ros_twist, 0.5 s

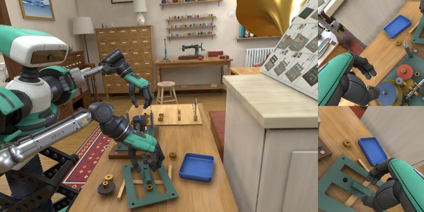R 594 -261 60, 0 0 -100, 95 31 0, 29, tips 15 25 125, 23 69 125, 6 69 126, -10 40 66, -21 39 60. L 543 35 152, 2 0 -100, -96 28 -2, 26, tips 15 -26 124, 24 -67 125, 7 -67 125, -10 -40 66, -21 -39 59. Base. Camera 689 -790 435, -8 94 -33, 100 7 -6

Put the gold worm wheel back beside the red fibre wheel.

right_twist: {linear: {x: 0.000, y: 0.000, z: 0.000}, angular: {x: 0.00, y: 0.00, z: 0.00}}
right_gripper: {position: 0.029}
right_thumb: {thumb_x: 0.000, thumb_y: 0.000, thumb_z: 0.000}
right_index: {index_x: 0.000, index_y: 0.000, index_z: 0.000}
right_middle: {middle_x: 0.000, middle_y: 0.000, middle_z: 0.000}
right_ring: {ring_x: 0.000, ring_y: 0.000, ring_z: 0.000}
right_little: {little_x: 0.000, little_y: 0.000, little_z: 0.000}
left_twist: {linear: {x: -0.014, y: 0.217, z: -0.056}, angular: {x: -0.01, y: 0.02, z: 0.22}}
left_gripper: {position: 0.026}
left_thumb: {thumb_x: 0.000, thumb_y: 0.000, thumb_z: 0.000}
left_index: {index_x: 0.000, index_y: 0.000, index_z: 0.000}
left_middle: {middle_x: 0.000, middle_y: 0.000, middle_z: 0.000}
left_ring: {ring_x: 0.000, ring_y: 0.000, ring_z: 0.000}
left_little: {little_x: 0.000, little_y: 0.000, little_z: 0.000}
cmd_vel: {linear: {x: 0.000, y: 0.000}, angular: {z: 0.000}}
